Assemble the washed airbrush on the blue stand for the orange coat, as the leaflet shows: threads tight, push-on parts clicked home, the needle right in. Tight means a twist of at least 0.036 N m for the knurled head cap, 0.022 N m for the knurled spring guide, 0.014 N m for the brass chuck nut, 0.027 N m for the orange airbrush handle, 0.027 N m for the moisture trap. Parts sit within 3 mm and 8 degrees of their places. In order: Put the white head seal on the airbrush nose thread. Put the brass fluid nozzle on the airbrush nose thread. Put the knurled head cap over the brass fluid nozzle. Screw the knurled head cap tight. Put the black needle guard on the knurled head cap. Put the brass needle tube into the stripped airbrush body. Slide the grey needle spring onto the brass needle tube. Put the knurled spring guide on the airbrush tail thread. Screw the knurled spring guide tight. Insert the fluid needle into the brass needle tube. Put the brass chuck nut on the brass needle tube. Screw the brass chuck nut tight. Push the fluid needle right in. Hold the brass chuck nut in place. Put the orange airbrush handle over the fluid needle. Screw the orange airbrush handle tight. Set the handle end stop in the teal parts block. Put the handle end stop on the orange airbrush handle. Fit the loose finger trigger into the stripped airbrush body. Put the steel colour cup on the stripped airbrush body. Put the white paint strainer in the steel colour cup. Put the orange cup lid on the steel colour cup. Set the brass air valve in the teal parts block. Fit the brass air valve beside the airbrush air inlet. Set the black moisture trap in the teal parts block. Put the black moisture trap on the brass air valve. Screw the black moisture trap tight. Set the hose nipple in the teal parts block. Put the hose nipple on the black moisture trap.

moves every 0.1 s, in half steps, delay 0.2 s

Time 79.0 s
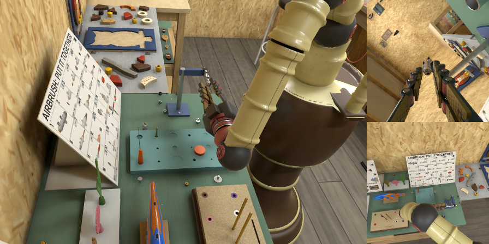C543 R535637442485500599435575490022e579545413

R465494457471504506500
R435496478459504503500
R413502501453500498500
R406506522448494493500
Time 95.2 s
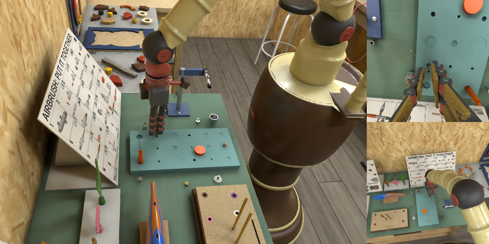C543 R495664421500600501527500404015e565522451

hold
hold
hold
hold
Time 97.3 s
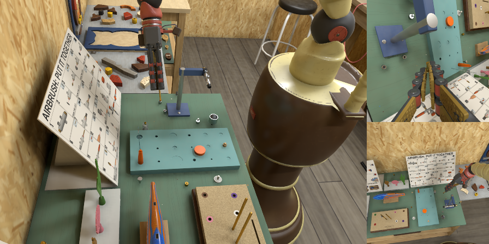C543 R494647455515580442498442419004e560522490

R570488586447508482500
R578482574448508480500
R588476557448508480500
R591470540450508479500
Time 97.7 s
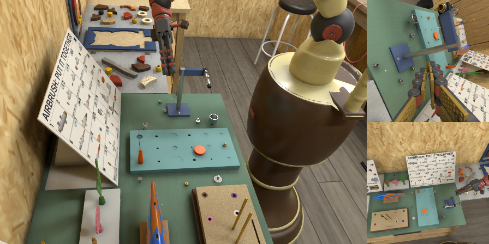C543 R505646478518548414482416449004e557533511

R586466518454506481500
R573466499460504481500
R550478479471502486500
R525488470484502492500
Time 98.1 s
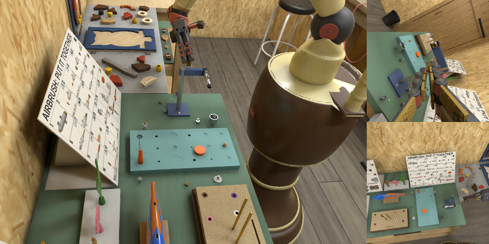C543 R521640487516514402468407481004e558541525

R509496476
hold
R504498497
hold
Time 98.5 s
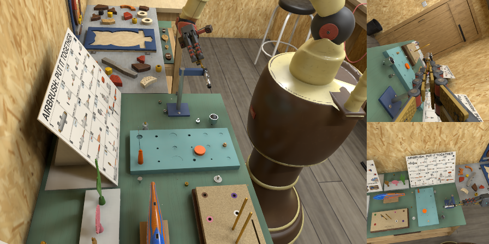C543 R528638483514500401462408495004e558544526

hold
R504496497
hold
R504496495
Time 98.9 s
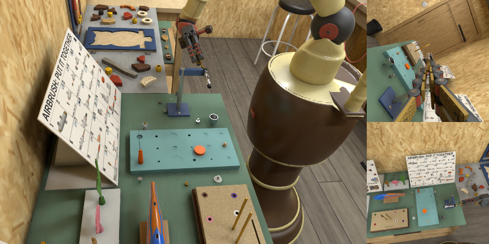C543 R528638483514500401462408495004e558544526

R503496493
hold
hold
R503498499
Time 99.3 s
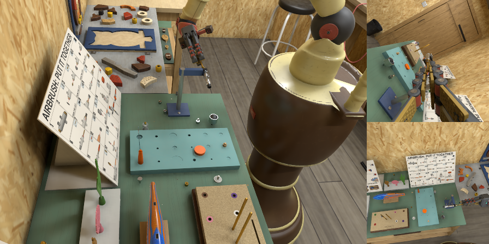C543 R528637482514500401462408494004e558544526

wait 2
R503496495
R502494492
R502496490
R502496492
R503498493
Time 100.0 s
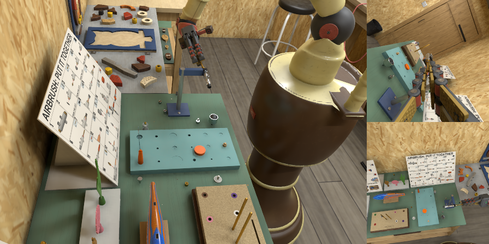C543 R528637482514500401462408494004e558543525

R503496493
R503496493
R503496493
R502498490
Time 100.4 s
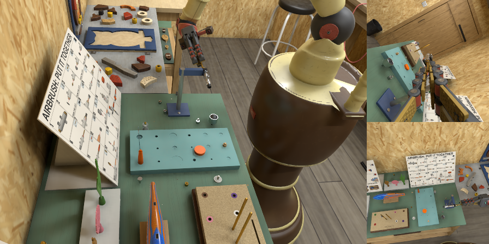C543 R528637481514500401462408494004e558543525

R502498486
R503498484
R504496486
R504496486
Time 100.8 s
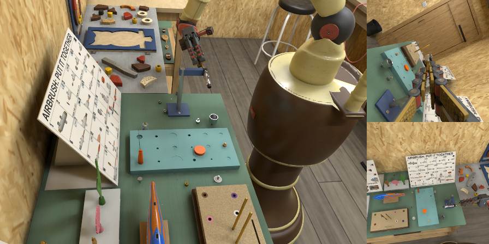C543 R529637479515500401462408494004e558543524

R504496486
R505498485
R505498485
R504498486
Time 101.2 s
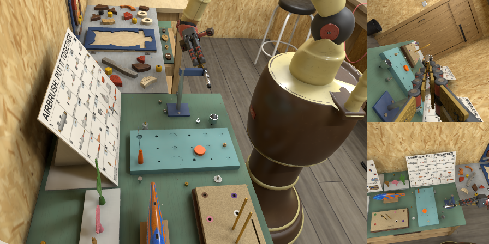C543 R529637477515500401462408494004e558542523

R503496488
R503496488
R504496491
R503498493
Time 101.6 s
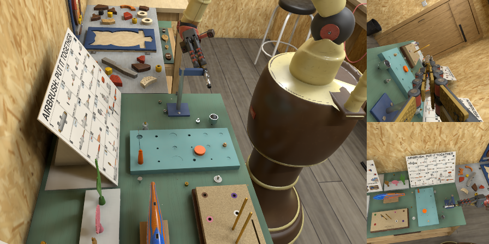C543 R529637474515500401462408494004e557542521

R503498493
R503498493
R503496493
R503496493
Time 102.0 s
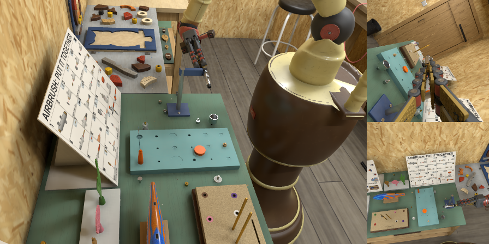C543 R529637473514500401462408494004e557542520

hold
R504498491
R504496497
hold
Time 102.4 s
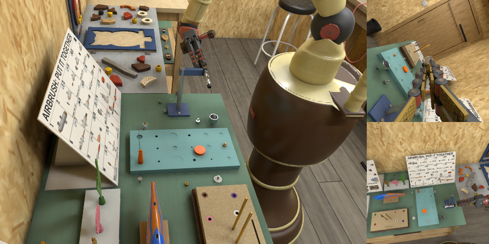C543 R529637473514500401462408494004e557541520

R502496496
hold
hold
hold
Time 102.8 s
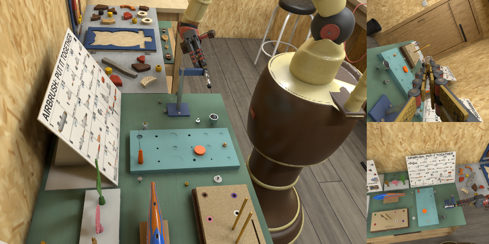C543 R529637473514500401462408494004e557541520

R502498496500500500514
R502498496500500500507
hold
hold
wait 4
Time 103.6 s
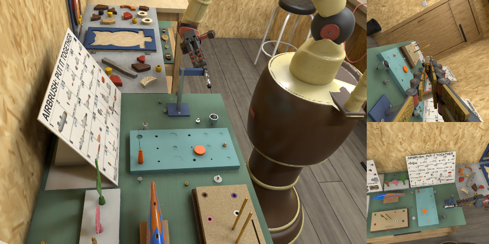C543 R529637472514500401462408494013e557542520

R503496499
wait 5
R503498499
hold
hold
hold
R499498517500500500505
R495500535502500501500
R488512541514498504500
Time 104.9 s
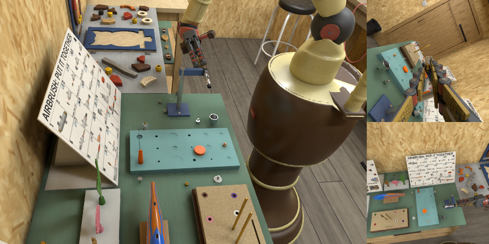C543 R529637473514500401462408494013e557542520

R482528529528496511500
R474546512540494514500
R470560499545494517500
R470558493550494517500
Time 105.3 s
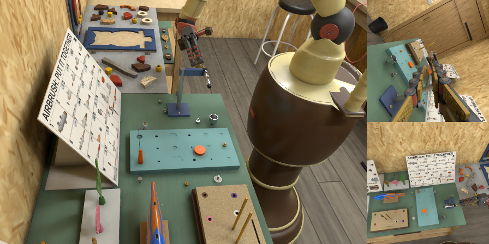C543 R527641480516509402465407486016e558541523

R475548493551494517500
R479534497554494516500
R484524501552492516500
R481516507552492516500
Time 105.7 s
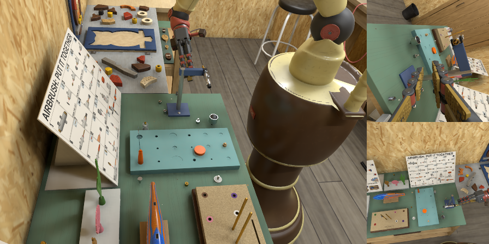C543 R520652479517541411477414455018e559535516

R481514507552492516500
R481510509552492516500
R481510507552490516500
R483510508553490514500
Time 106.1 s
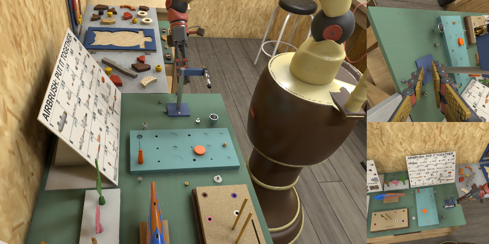C543 R516657480515572432488433427018e565524505

R483510508553490514500
R486510507551490515500
R490512507551490515500
R496512505544490514500
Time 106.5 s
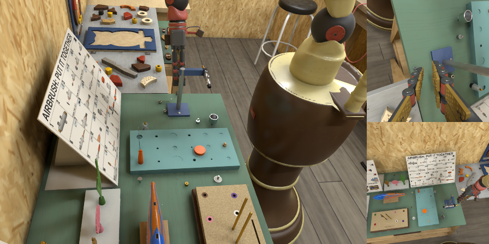C543 R512660482510592463499463407018e571515493

R496510503539490511500
R499516502527494508500
R501524503515498505500
R503518504
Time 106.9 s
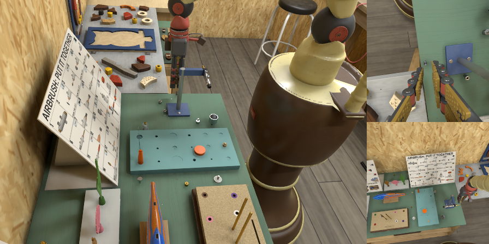C543 R510663483502600493508493401018e575512483

hold
hold
hold
hold
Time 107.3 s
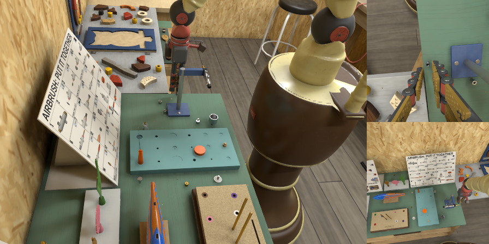C543 R510666483500600500509500400018e573513481

hold
hold
R501498503
hold
R503498504
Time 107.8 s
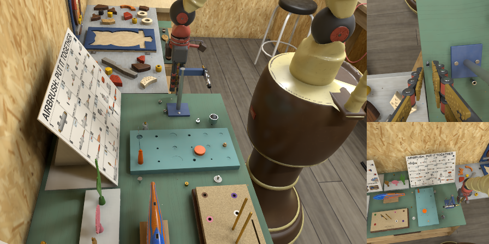C543 R510666483500600500509500400018e573513481

hold
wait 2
R503506499
R504516497
R505520498
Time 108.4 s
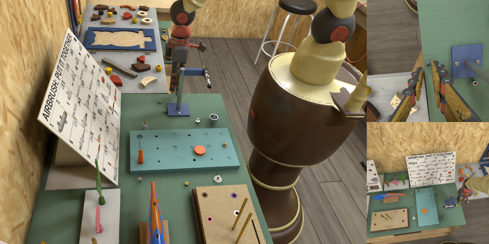C543 R510667483500600500509500400018e573513481

R502516501
R502508501
R502504501
hold
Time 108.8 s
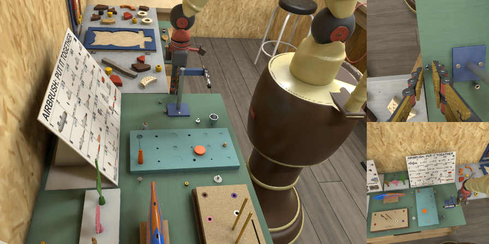C543 R510670483500600500509500400018e571515481

hold
R502496501500498500489
hold
R502498501500500500500
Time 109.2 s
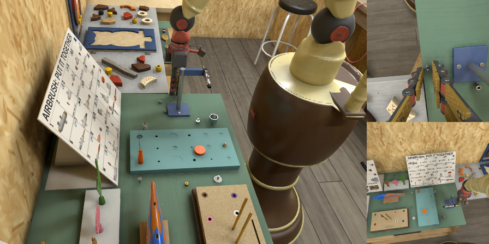C543 R510671483500600500509500400018e571516481

hold
hold
hold
R504496502
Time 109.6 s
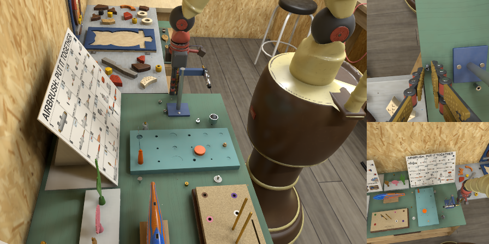C543 R510671483500600500509500400011e570516481

R504496502500500500497
hold
hold
hold
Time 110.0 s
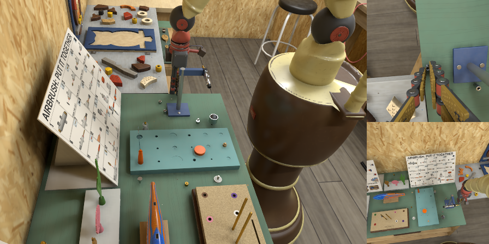C543 R511671483500600500509500400007e571516481

hold
R502480501498500499500
R502464501495500497500
R507456503485502495500
R514462507472502489500
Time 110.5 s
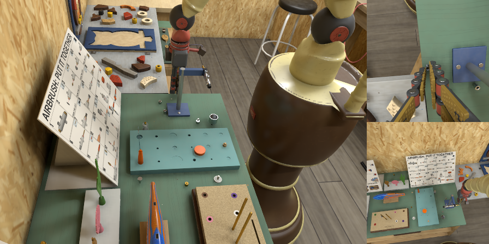C543 R510669483501600499509499400007e571515481

R520462509459502488500
R523460508453502487500
R526458506450504488500
R522456504448504489500
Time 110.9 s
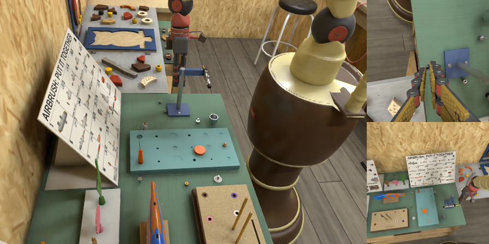C543 R513662484507597479507478403007e574513487

R519458502447502491500
R517460501446502492500
R516464499445502494500
R516464499445502494500
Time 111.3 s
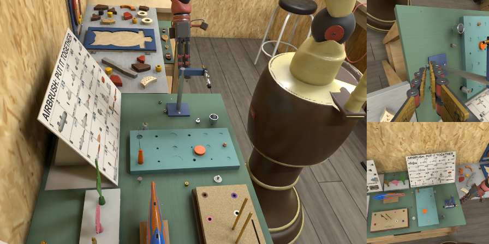C543 R518653484513584447503446416007e573514498

R515464500445502494500
R514462502447502495500
R516462503447502495500
R521462503446502497500
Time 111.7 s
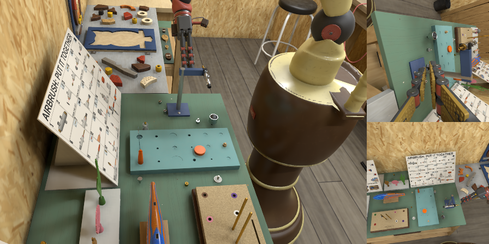C543 R520646485515558420499419441007e568522510

R525466503446502497500
R527468504446502497500
R523474498451500497500
R519482491459500498500
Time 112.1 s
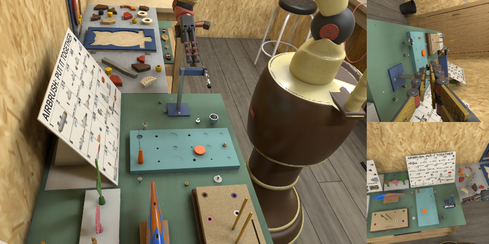C543 R524639486515526405497404473007e564532521

R514490480471500500500
R511494472485500500500
R508496477494500499500
hold
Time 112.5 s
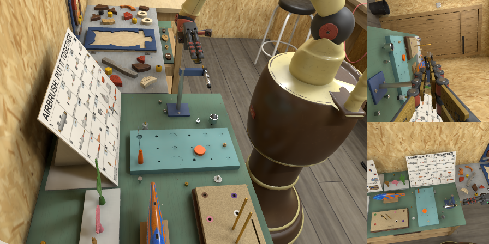C543 R527637484515502401496400498007e559542526

hold
hold
hold
hold
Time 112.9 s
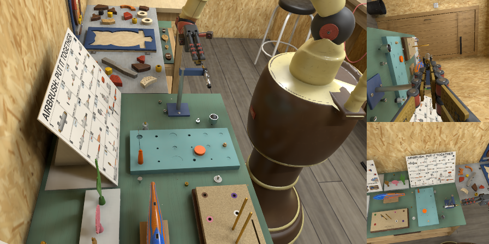C543 R528637482515500401495400499007e558543525

R502496496
R503496495
R503496493
hold
hold
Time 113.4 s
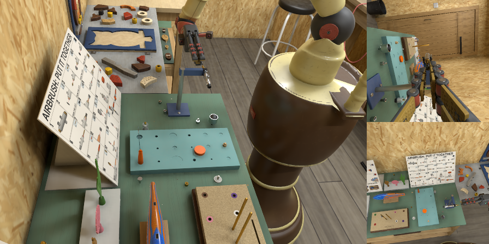C543 R527637482515500401495400499007e558543525

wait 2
R503498495
R503500493
R503498493
R503498493
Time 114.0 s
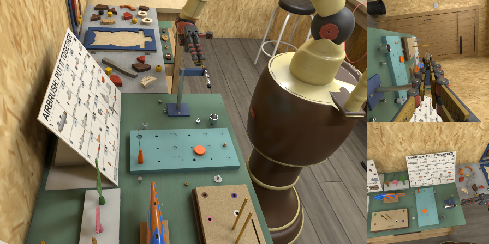C543 R528637481515500401495400499007e558543525

R503496493
R503498493
R503496493
R502496492
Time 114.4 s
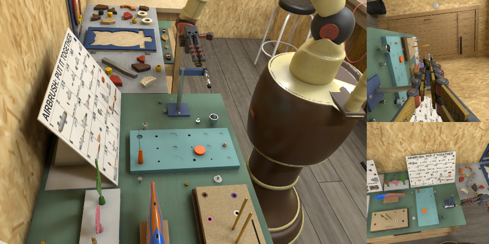C543 R528637480515500401495400499007e558543524

R503496488
R503498484
R502498496
hold
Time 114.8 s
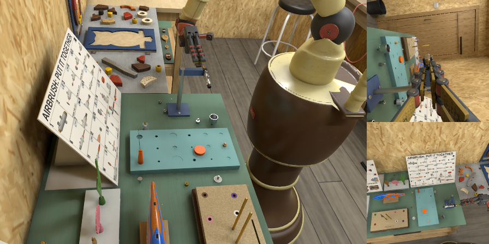C543 R528637479515500401495400499007e558543524

R504496497
R504496497
hold
hold
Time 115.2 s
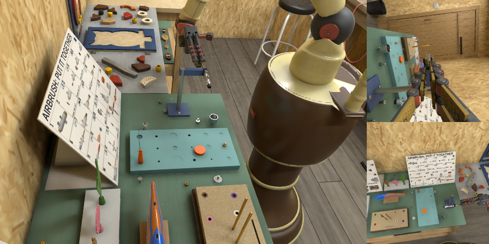C543 R528637479515500401495400499007e558543524

R503496499
hold
R504496502
hold
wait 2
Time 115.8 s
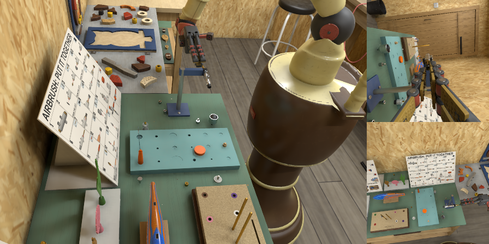C543 R528637479515500401495400499007e558543524

hold
R502498496
R503498495
R503496493
R503496493
R504496491
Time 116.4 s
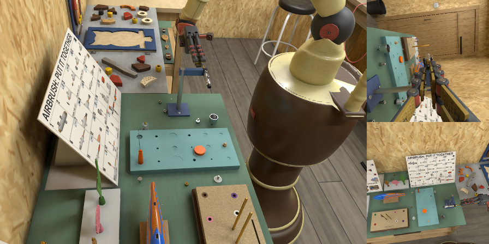C543 R528637479515500401495400499007e558543524

R504498486
R504498482
R505496485
R504496486
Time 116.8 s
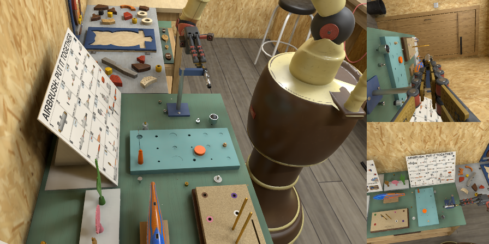C543 R528637478515500401495400499007e558542523

R502498490
R502498490
R503496493
R503496493500502500500
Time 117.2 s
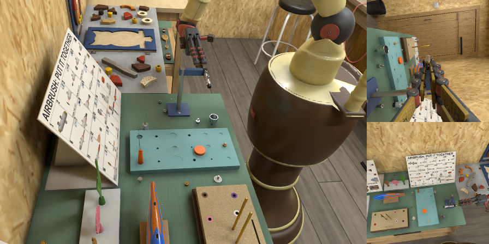C543 R529637476515500401495400499007e558542522

R503496493
R502498490
R503498488
R503496488
